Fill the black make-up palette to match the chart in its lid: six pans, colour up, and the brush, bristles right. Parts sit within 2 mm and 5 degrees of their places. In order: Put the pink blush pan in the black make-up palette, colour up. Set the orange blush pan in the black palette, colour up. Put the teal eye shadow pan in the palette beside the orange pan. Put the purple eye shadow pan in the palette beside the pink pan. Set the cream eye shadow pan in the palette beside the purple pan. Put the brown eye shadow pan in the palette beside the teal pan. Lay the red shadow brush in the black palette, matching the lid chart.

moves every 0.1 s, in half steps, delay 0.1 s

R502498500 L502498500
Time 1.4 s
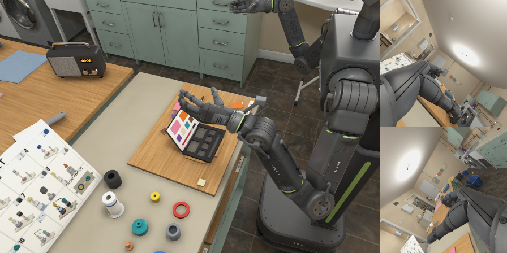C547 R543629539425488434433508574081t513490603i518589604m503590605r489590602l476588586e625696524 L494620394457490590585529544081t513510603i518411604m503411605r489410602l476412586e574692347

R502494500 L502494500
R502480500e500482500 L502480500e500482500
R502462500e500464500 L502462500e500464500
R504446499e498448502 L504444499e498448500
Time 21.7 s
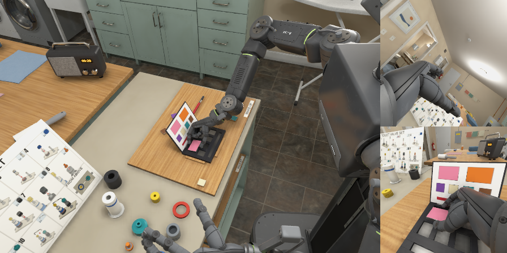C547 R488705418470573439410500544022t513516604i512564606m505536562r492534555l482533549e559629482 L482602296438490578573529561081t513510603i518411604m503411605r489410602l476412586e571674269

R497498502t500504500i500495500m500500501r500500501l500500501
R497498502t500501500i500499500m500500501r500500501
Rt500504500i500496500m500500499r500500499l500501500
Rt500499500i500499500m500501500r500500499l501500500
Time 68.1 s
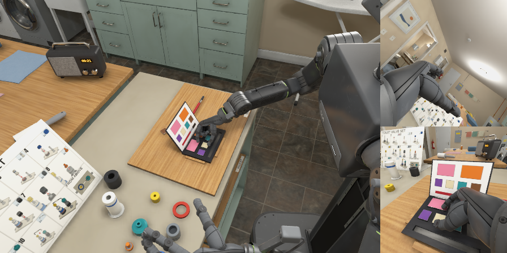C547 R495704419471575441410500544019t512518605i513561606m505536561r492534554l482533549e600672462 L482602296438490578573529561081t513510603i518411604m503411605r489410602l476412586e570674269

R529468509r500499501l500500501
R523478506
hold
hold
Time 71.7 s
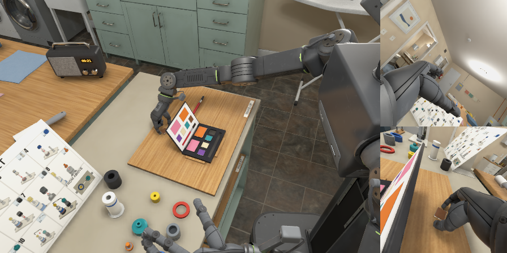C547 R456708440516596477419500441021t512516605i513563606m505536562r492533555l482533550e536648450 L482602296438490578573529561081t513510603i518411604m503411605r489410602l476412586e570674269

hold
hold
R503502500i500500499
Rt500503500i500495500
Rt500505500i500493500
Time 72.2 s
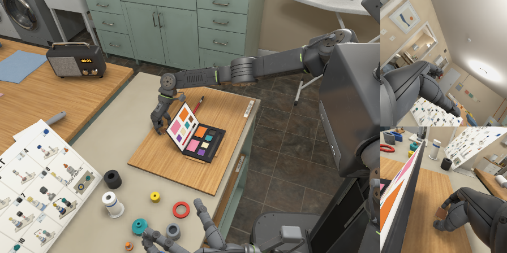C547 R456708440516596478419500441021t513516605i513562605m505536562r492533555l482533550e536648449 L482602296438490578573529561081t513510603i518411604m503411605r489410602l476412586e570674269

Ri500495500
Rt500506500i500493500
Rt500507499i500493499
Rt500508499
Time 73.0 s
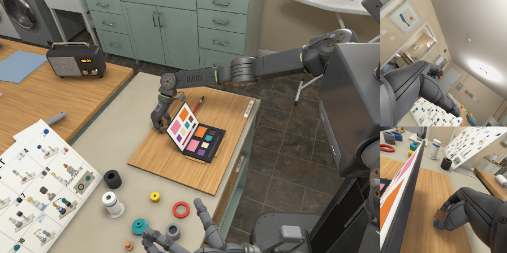C547 R456708441516596478419500441015t513517605i513552605m505536562r492533555l482533550e535648449 L482602296438490578573529561081t513510603i518411604m503411605r489410602l476412586e570674269

Ri501492498
Rm500500497r500500498l501500498
Rr500500498
Rm500500497r500500498l500500498
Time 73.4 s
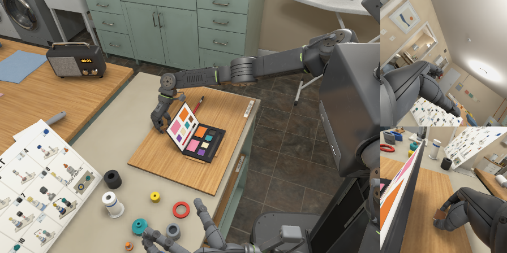C547 R456708441516596478419500441014t513517605i513552605m505536559r492533552l483533547e535648449 L482602296438490578573529561081t513510603i518411604m503411605r489410602l476412586e570674269

hold
Rm500500497r500500498l500500498
hold
R504492502
R508476511500504500500m500501498r500501498l500501498
R521464537500512500500t501510498i501493497
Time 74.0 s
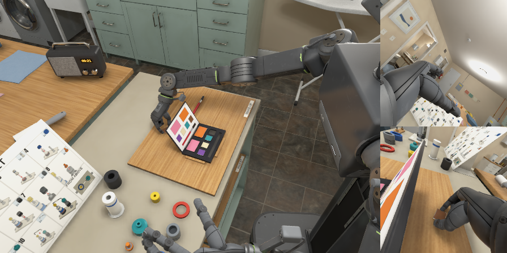C547 R456708441516596478419500442013t512518604i513552606m505536555r492533549l482533545e537648450 L482602296438490578573529561081t513510603i518411604m503411605r489410602l476412586e570674269

R539460573500524500500t501507499i501495498m500501500r500501499l500501499
R558466603498536501500t501506499m500500502r499501501l500500501
R572474623498546501500t501507499i501494499
R590482610498552501500t501508499i501492498e629508597
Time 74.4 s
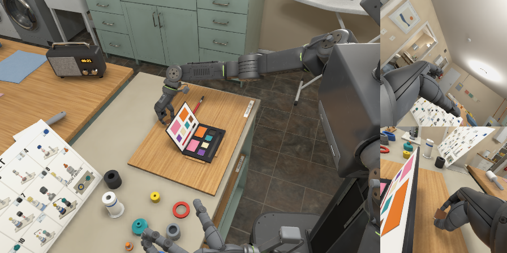C547 R462702453513596476411500454014t513519604i513553605m505537555r492534549l482534544e551652464 L482602296439490578573529561081t513510603i518411604m503411605r489410602l476412586e571674269

R613488577500556500500t501509499i501491498
R632490527500558500500t501509498i502490497m500500499r500501499
R643494480499558498500t501510498i502489497l500501499
R646496446497558500500m500501498
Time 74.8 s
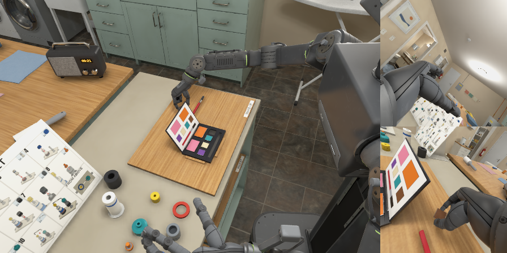C547 R480700465504597474401500486013t513519605i513553606m506537555r491535549l482534544e579649480 L482602297439490578573529561081t513510603i518411604m503411605r489410602l476412586e570674269

R644498430497556500500r500501499l500501499
R633498414497552500500i501490497r500501499e607464520
R611498397496550501500
R571500392497548500500
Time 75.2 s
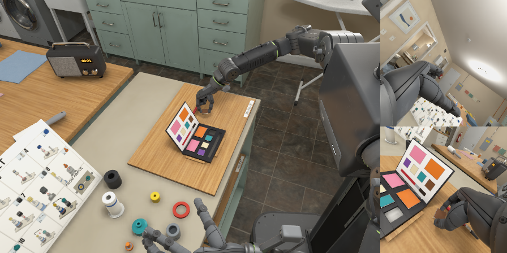C547 R503700453495596474402500518014t513519605i513553606m506538553r491536548l481535543e599643485 L482602296439490578573529561081t513510603i518411604m503411605r489410602l476412586e570674269

R520502396498544501500
R483510417498534501500
R469524446500522500500
R476526473
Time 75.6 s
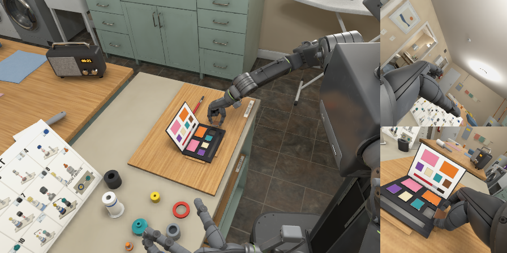C547 R507701437489596475409500541014t513519605i513553606m506538553r491536548l481535543e599660474 L482602296438490578573529561081t513510603i518411604m503411605r489410602l476412586e570674269

R488520489500504500500t501509498i501491497
R498508497t501506499i501494498m500499501r500499500
Rm500499502r500499501l501499501
Rt500506499m500499503r500499502l501499502
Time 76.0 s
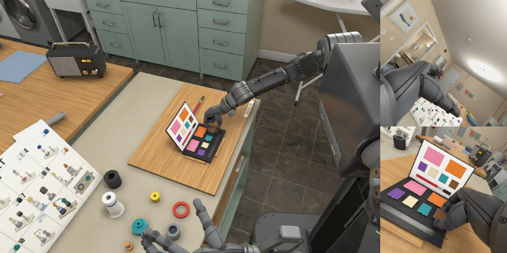C547 R504705435488596475410500544014t513519605i513553605m506538554r491536548l481535543e598663472 L482602296438490578573529561081t513510603i518411604m503411605r489410602l476412586e570674269

Rr500499502
hold
R504500499500502500500
R506504498
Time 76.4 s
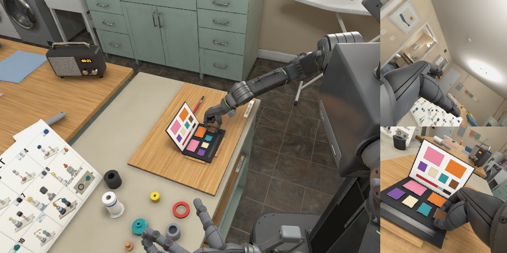C547 R504705435488596475410500544014t513519605i513553605m506537556r492535550l482534545e598663472 L482602296438490578573529561081t513510603i518411604m503411605r489410602l476412586e570674269

R508504497
R505504497
hold
hold
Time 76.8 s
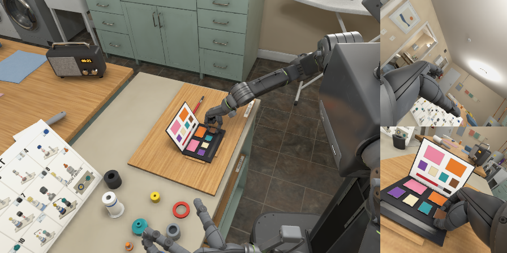C547 R505705435488596475411500545014t513519605i513553605m506537556r492535550l482534545e598664471 L482602296438490578573529561081t513510603i518411604m503411605r489410602l476412586e570674269

R501500502
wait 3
Rt500503500i500497500
Rt500501500i500499500
Rt500499500i500501500
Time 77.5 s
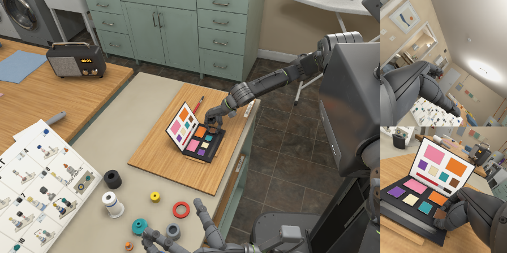C547 R505706435488596475411500545014t513518605i513554606m506537556r492535550l482534545e598664471 L482602296438490578573529561081t513510603i518411604m503411605r489410602l476412586e570674269

Rt500498500i500501500
Rt500498500i500502500
Rt500497500i500503500
Ri500504500r500500501
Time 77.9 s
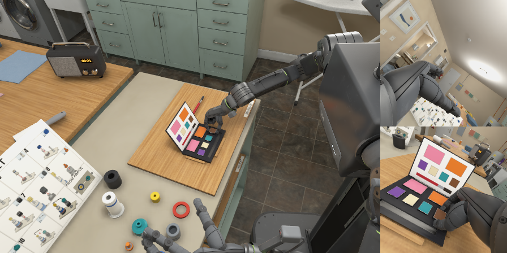C547 R505706435488596475411500545017t513516605i513556606m506537556r492535550l482534545e598664471 L482602296438490578573529561081t513510603i518411604m503411605r489410602l476412586e570674269

Rt500501500i500504500m500499503r500499502l500499502
Rm500500504r500498503l500499503
Rt500503500m500500505l500499503
R502498499r500500502
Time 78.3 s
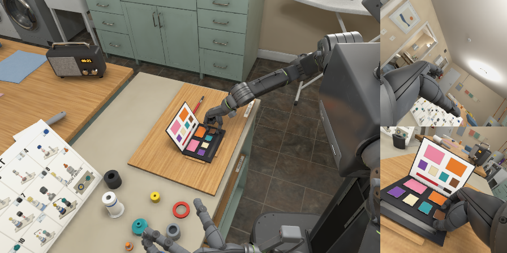C547 R505706435488596475411500545019t513516605i513560606m506536559r492533552l482533547e598664471 L482602296438490578573529561081t513510603i518411604m503411605r489410602l476412586e570674269

R500494500l500500501
R497492502l500500501
R487492506r500500501
R486492508r500500502
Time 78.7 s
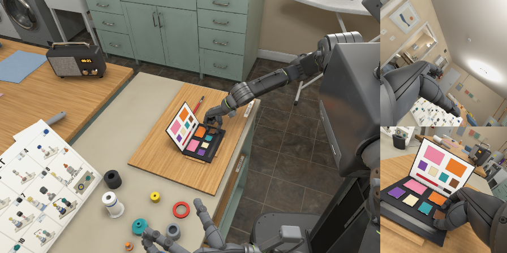C547 R504705435488596475411500545018t513518605i513560606m506537562r492533554l482533549e598664471 L482602296438490578573529561081t513510603i518411604m503411605r489410602l476412586e570674269

R490488507l501500501
R504478502t500499500i500502500
R519468499
R523468498
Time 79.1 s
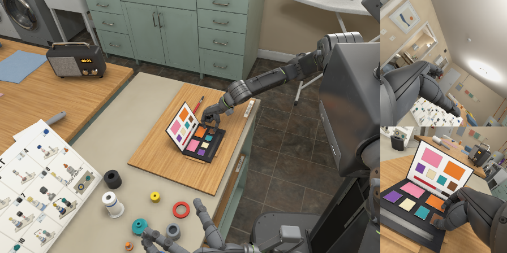C547 R503702436488596475411500545019t513518605i513561606m506537562r492533556l482533550e597663472 L482602296438490578573529561081t513510603i518411604m503411605r489410602l476412586e570674269

R519478499
hold
hold
hold
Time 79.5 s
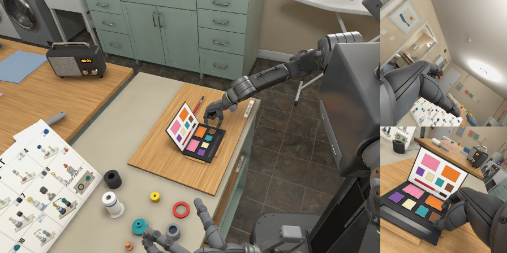C547 R506699436488596475411500545020t513517605i513562606m506537562r492533556l482533550e598661474 L482602296438490578573529561081t513510603i518411604m503411605r489410602l476412586e570674269

hold
R496494525497500502500t500504500i500496500
R490490556492500506500t500506499i500494499e511458534
R481490599481498508500t500503500i500497500
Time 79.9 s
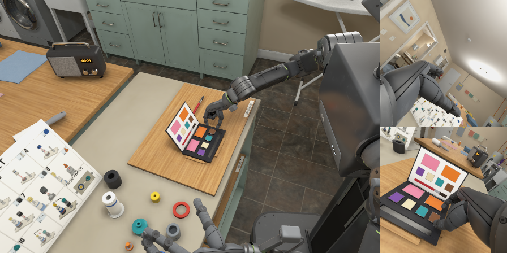C547 R505699438487596474411500545017t513519605i513560606m506537562r492533556l482533550e599659476 L482602296438490578573529561081t513510603i518411604m503411605r489410602l476412586e570674269

R476492627470498513500i500499500
R472492644461498518500
R471490647458498520500
R470490646463500521500e484422536
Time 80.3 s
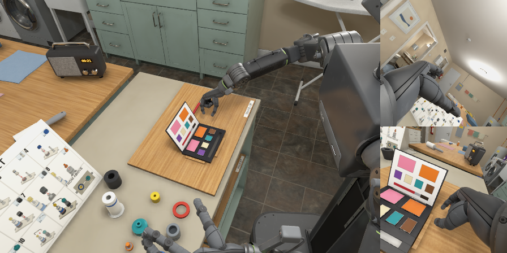C547 R501698458482589458409502542014t513521605i513558606m506537562r492533556l482533550e602642486 L482602297439490578573529561081t513510603i518411604m503411605r489410602l476412586e570674269

R468492642468504520500e485490506
R471506611474504518500e485552479
R478524569480502514500
R485530528489500508500
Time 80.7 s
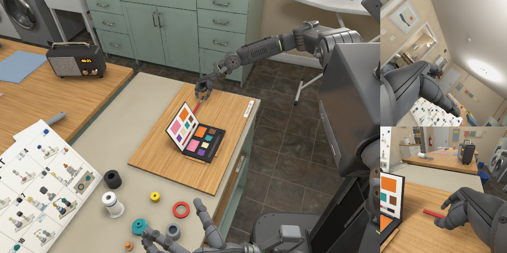C547 R495698480473577442410500543014t513520605i513558606m506537562r492533556l482533550e599644485 L482602297438491578573529561081t513510603i518411604m503411605r489410602l476412586e570674269

R493522505
hold
hold
hold
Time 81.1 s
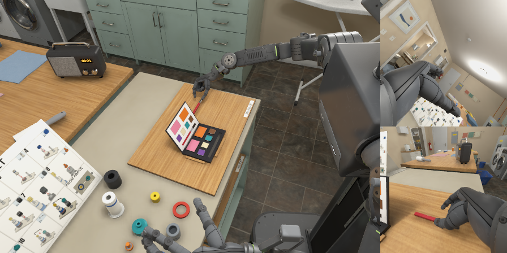C547 R494701482471574440410500543014t513520605i513558606m506537562r492533556l482533550e598649483 L482602297438491578573529561081t513510603i518411604m503411605r489410602l476412586e570674269

hold
hold
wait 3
R498508490t500503500i500496500
R493518480t500506499i500494499r500500499
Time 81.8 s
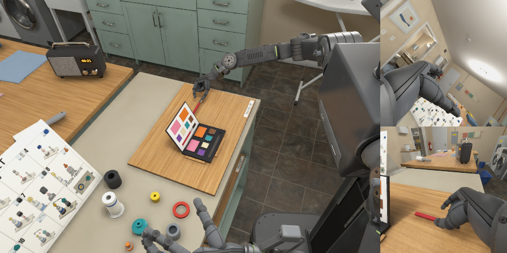C547 R494701481471575440410500543013t513521605i513557606m506537562r492533556l482533550e597649483 L482602297438490578573529561081t513510603i518411604m503411605r489410602l476412586e570674269

R492528474t500503500i500497500r500501500
R493530476
R495530482
R498524490
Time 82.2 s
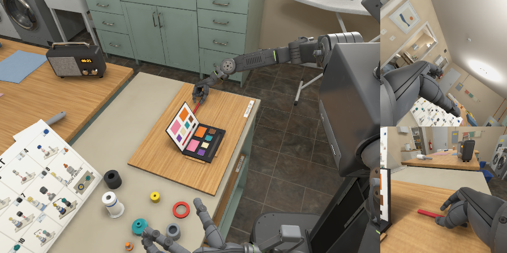C547 R492707477471574440410500543009t513524605i513555606m506537562r492534556l482533550e596652480 L482602297438490578573529561081t513510603i518411604m503411605r489410602l476412586e570674269

R499516496
hold
R502502499
hold
Rt499504500i500496500
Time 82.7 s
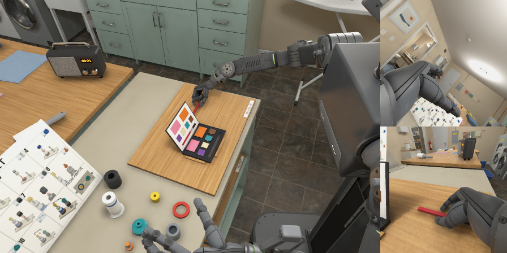C547 R492709477471575440410500543009t513524605i513555606m506537562r492534556l483533550e595654479 L482602296438490578573529561081t513510603i518411604m503411605r489410602l476412586e570674269

Rt499506500i500494500
Ri500494500
Rt499508499i501493499
Rt499508499i501493500
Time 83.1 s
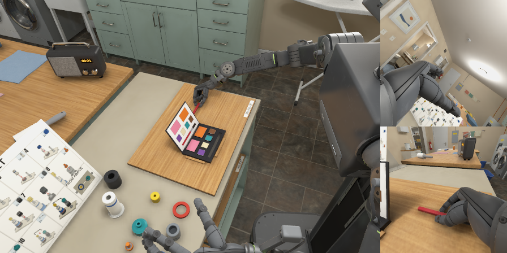C547 R492709477472575440410500543002t514527605i513549606m506537562r492534556l483533550e595654479 L482602296438490578573529561081t513510603i518411604m503411605r489410602l476412586e570674269

Ri500497500
Rt499507498i501495498r500500499
Rt500512496i502491496m500500498r500500497l500500498
Ri502490496m500500497
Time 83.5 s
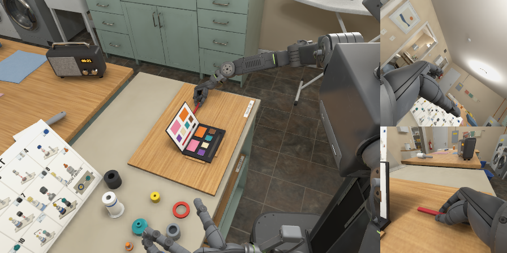C547 R492709477471575440410500543001t514528605i514547606m506537562r492534555l482533550e595654479 L482602296438490578573529561081t513510603i518411604m503411605r489410602l476412586e570674269

Rt499513496i501489497l500500498
Rm500500497r500500498l500500498
Rr500500498
Ri502490496m500500497r500500498l501500498
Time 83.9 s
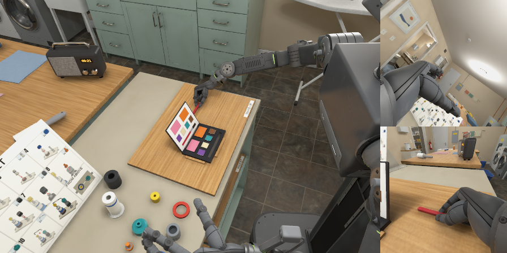C547 R492709477471574440410500543000t514529605i513546606m506537557r492534552l482533547e595654479 L482602296438490578573529561081t513510603i518411604m503411605r489410602l476412586e570674269

hold
Rm500500497r500500498l500500498
R505492497
R510474490
R532460473t500510497i501491497m500501498r500501498l500501499
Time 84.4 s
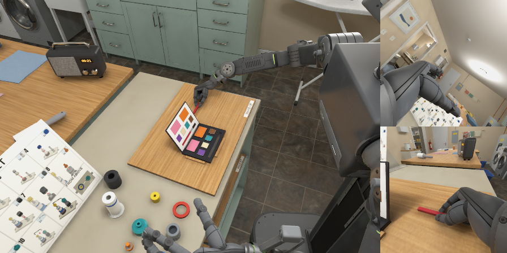C547 R492708477471575440410500543000t513529605i514547606m506537554r492534550l482533545e596653480 L482602296438490578573529561081t513510603i518411604m503411605r489410602l476412586e570674269

R564456448502500499500t501507498i501493498m500501500
R582464418503500498500t501508497i501492497r500501500
R581472392502498499500t501509497i502491497e553432524
R567480372t501510497i502490496e566512483
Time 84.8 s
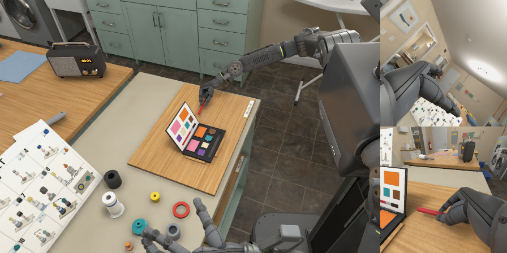C547 R502702468471576442410500544001t513529605i514547606m506538554r492535549l482534544e605638487 L482602297439490578573530561081t513510603i518411604m503411605r489410602l476412586e570674269

R544484361500498500500t501511496i502489496r499501499
R525488355t501512496m500500499l500501499
R507490351502502499500
R499492349502502499500i501489496r500500499
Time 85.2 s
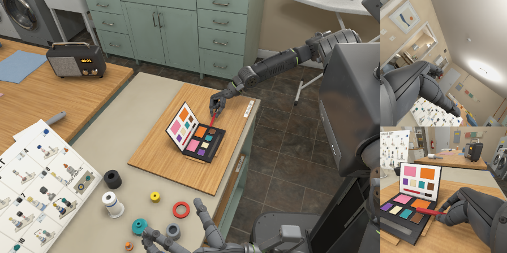C547 R509700445473577442410500543000t514529605i514547606m506538554r491536548l482535543e615656475 L482602296438490578573529561081t513510603i518411604m503411605r489410602l476412586e570674269

R494498360
R493506378503500500500
R490518416
R489526454t501510497i501490497
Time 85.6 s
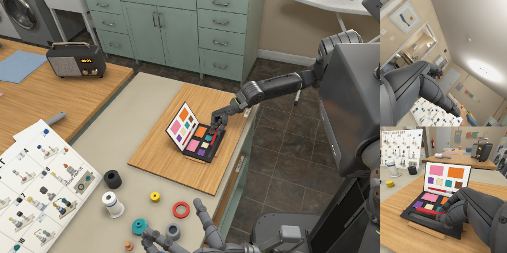C547 R508701422472578443410500544000t514529605i514547606m506538553r491536547l482535543e612672459 L482602296438490578573529561081t513510603i518411604m503411605r489410602l476412586e570674269

R492522481t502507498i501493498m500500501r500500501l500500501
Ri501494498m500499502r500500502l501499502
Ri501493498m500499503r500499502
R503500500t500507499r500499502
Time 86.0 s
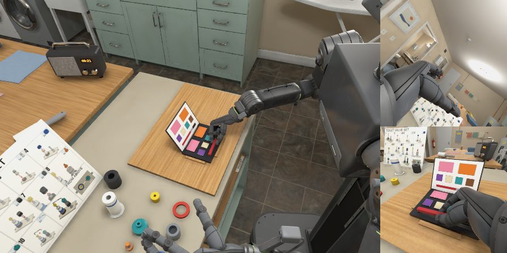C547 R506704418472578443410500543000t515529605i513548606m506537555r491536549l482534544e611674456 L482602296438490578573529561081t513510603i518411604m503411605r489410602l476412586e570674269

hold
hold
hold
hold
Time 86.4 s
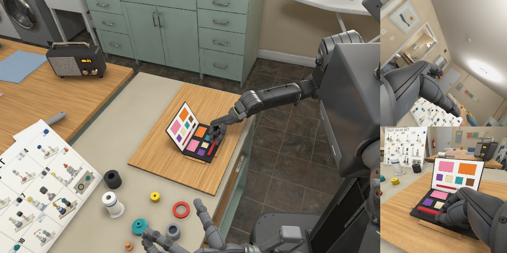C547 R506704418472578443410500543000t514529606i513548606m506537556r492535550l482534545e611674456 L482602296438490578573529561081t513510603i518411604m503411605r489410602l476412586e570674269

R502500503
hold
hold
hold
hold
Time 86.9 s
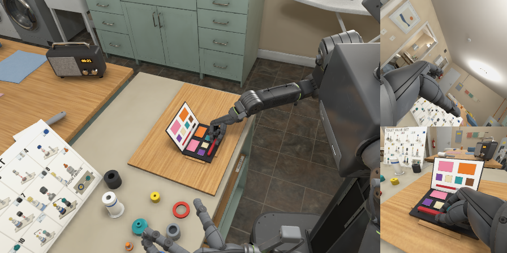C547 R506704418472578443410500543000t514529606i513548606m506537556r492535550l482534545e611674457 L482602296438490578573529561081t513510603i518411604m503411605r489410602l476412586e570674269

R503504500503502498500
R502508499507502495500
R502510499
R502508499504502499500
R503506500
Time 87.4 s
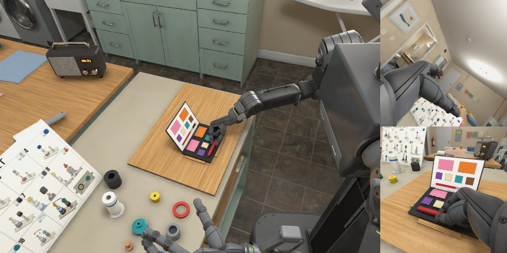C547 R506706418474580446410500544000t514529606i513548606m506537556r492535550l482534545e611675455 L482602296438490578573529561081t513510603i518411604m503411605r489410602l476412586e570674269

hold
R503500500500500500500
hold
hold
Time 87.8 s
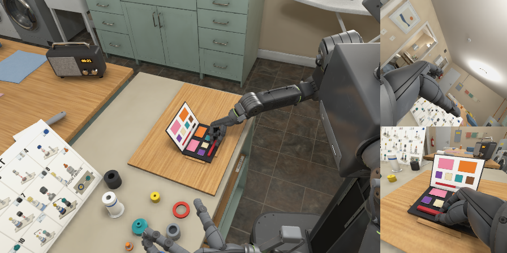C547 R506706418473580446410500545000t514529606i513548606m506537556r492535550l482534545e611675455 L482602296438490578573529561081t513510603i518411604m503411605r489410602l476412586e570674269

R502500499
R500500497t500506498i501493498l500500501
Rt500502499i500498499l500500501
Rt500499500i500501500l500500499
Rt500499500i500502500l500500499
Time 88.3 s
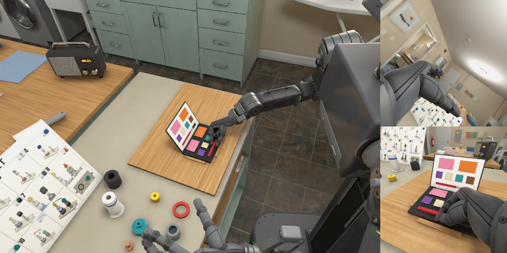C547 R506706418473580446410500545001t514528605i513548606m506537556r492535550l482534546e611675455 L482602296438490578573529561081t513510603i518411604m503411605r489410602l476412586e570674269

Rt500498500i500502500
Rt500498500i500503500
Rt500495500i499506500m500500501r500500501l500500501
Rt499492499i499510499m500500502r500500502l500499503
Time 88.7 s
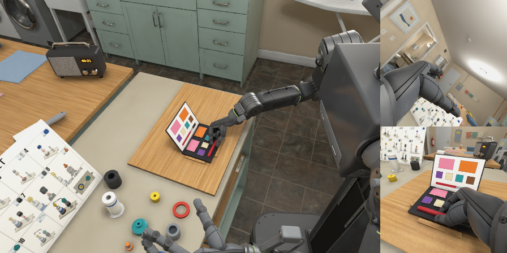C547 R506706418473580446410500545005t515526605i513550606m506537557r492535550l482534545e611675455 L482602296438490578573529561081t513510603i518411604m503411605r489410602l476412586e570674269

Rt498493499m500501503r500500503
Rt498497499i499507499l501499503
Ri499506499m500500502r500500502
R502492503m499500502r500500502
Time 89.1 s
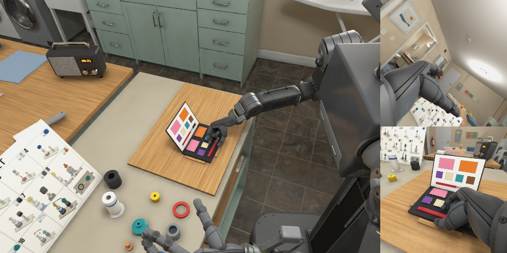C547 R506706418473580446410500545014t513521604i513558604m506538560r492534553l482533548e611675455 L482602296438490578573529561081t513510603i518411604m503411605r489410602l476412586e570674269

R505484504t500497500i500508500l500500501
R517474507t500496500l500500501
R527466508i500500501m500500501r500499501l500500501
R526472506i500497501m500499501
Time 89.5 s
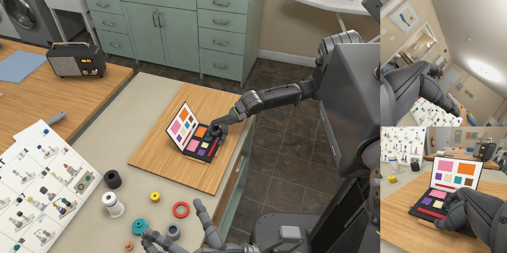C547 R508703419473580446410500545021t512518604i512565604m505537561r492534555l482533550e613673456 L482602296438490578573529561081t513510603i518411604m503411605r489410602l476412586e570674269

hold
hold
Rm500500501
hold
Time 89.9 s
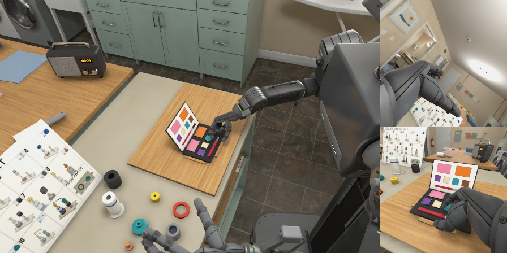C547 R510701419473580446410500545020t512517604i513562605m505536562r492534556l482533550e614673457 L482602296438490578573529561081t513510603i518411604m503411605r489410602l476412586e570674269

hold
R490508497t500505500i500495500
R481518494
R477526492i500495500
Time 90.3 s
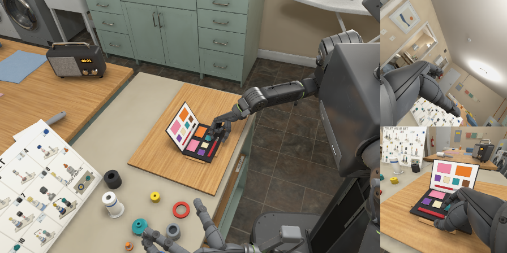C547 R508702419473580446410500545015t513520604i513559605m505536562r492534556l482533550e613673456 L482602296438490578573529561081t513510603i518411604m503411605r489410602l476412586e570674269

R484528494t500501500i500498500
R490520497t500502500i500497500m500500499r500500499l500500499
Rt500499500i500499500m501500500r500501500l500501500
Rt500502499i500497499m500500499r500500499l500500499
